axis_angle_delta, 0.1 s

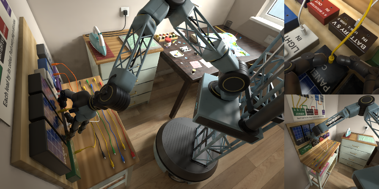R 724 494 997, 81 18 -56, -58 43 -70, 21, tips 0 -23 158, 30 115 165, 0 21 160, -30 116 164. Base. Camera 335 702 1519, 18 -64 -75, -92 -37 10

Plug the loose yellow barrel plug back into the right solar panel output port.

position: -0.2 -0.2 0.1; rotation: -0.82 -0.52 0.22 0.2; gripper: 1.9; thumb: 0.0 0.0 0.0; index: 0.0 0.9 -0.8; middle: 0.0 0.0 0.0; ring: 0.0 0.9 -0.7
base: 0.0 0.0 0.0
